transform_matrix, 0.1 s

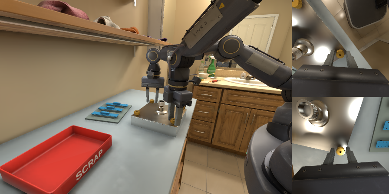R 609 71 62, 0 0 -100, 81 59 0, 34. L 410 179 63, 0 0 -100, -90 44 0, 35. Base. Camera 185 593 301, 63 -71 -31, -74 -68 3
right matrix: -0.589 0.808 -0.001 0.609 0.808 0.589 0.002 0.071 0.002 0.001 -1.000 0.062; gripper: 0.034
left matrix: -0.437 -0.900 -0.001 0.410 -0.900 0.437 -0.002 0.179 0.002 0.000 -1.000 0.063; gripper: 0.035
base: 0.000 0.000 0.000

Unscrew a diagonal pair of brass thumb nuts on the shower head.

right matrix: -0.107 0.994 -0.001 0.609 0.994 0.107 0.001 0.071 0.001 -0.001 -1.000 0.062
left matrix: -0.822 -0.569 -0.002 0.410 -0.569 0.822 -0.002 0.180 0.003 0.000 -1.000 0.063
